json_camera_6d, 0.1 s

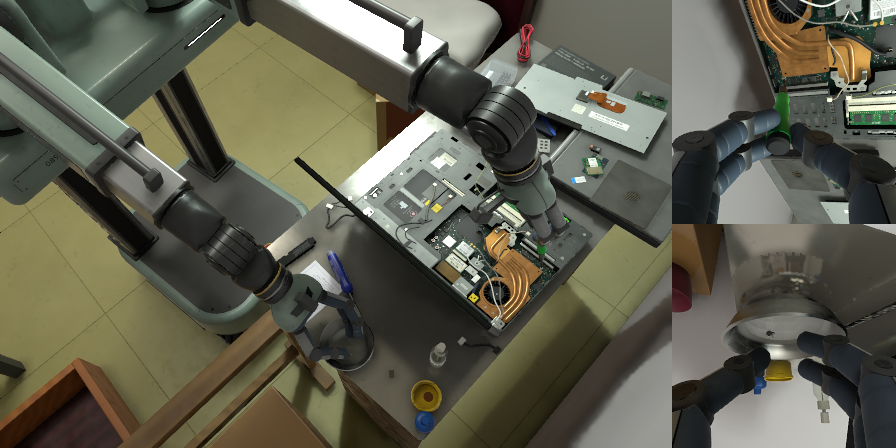R 16 189 802, 68 62 39, 50 -78 38, 20, tips 0 -19 146, 12 18 147, -12 18 147. L 306 3 751, 47 50 72, -37 -63 68, 6, tips 0 11 145, 12 -11 146, -12 -14 146. Camera 828, -10 -48 -87
{"right": {"position": [0.016, 0.189, 0.802], "rotation": [-0.545, 0.063, 0.836, 0.496, -0.780, 0.382], "gripper": 0.020, "thumb": [0.000, -0.019, 0.146], "index": [0.012, 0.018, 0.147], "middle": [-0.012, 0.018, 0.147]}, "left": {"position": [0.306, 0.003, 0.751], "rotation": [-0.798, 0.592, 0.113, -0.371, -0.630, 0.682], "gripper": 0.006, "thumb": [0.000, 0.011, 0.145], "index": [0.012, -0.011, 0.146], "middle": [-0.012, -0.014, 0.146]}}

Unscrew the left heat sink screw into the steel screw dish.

{"right": {"position": [0.016, 0.189, 0.802], "rotation": [-0.545, 0.063, 0.836, 0.496, -0.780, 0.381], "gripper": 0.020, "thumb": [0.000, -0.019, 0.146], "index": [0.012, 0.018, 0.147], "middle": [-0.012, 0.018, 0.147]}, "left": {"position": [0.305, -0.004, 0.743], "rotation": [-0.798, 0.592, 0.113, -0.371, -0.630, 0.682], "gripper": 0.000, "thumb": [0.000, -0.004, 0.138], "index": [0.012, 0.000, 0.141], "middle": [-0.012, 0.000, 0.141]}}
